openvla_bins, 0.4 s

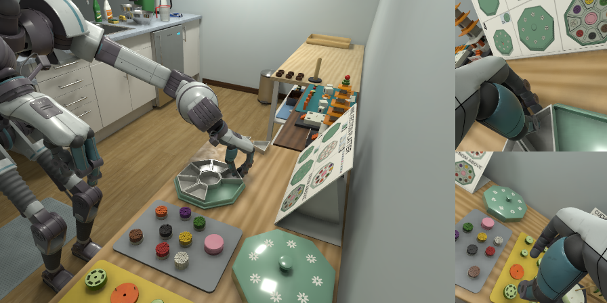R -298 44 568, -5 83 55, 92 25 -31, 28, tips 21 25 153, 22 91 155, 9 54 93. L 37 68 1000, -5 83 56, -95 13 -28, 1, tips 22 -46 153, 35 -68 155, 10 -66 153. Base. Camera 647, 5 -83 -55

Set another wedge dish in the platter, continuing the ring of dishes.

128 128 128 128 128 128 59 128 128 128 128 128 128 128 128 128 129 117 122 128 129 128 33 128 133 128 128 122 128 128 120 129 128 128 128
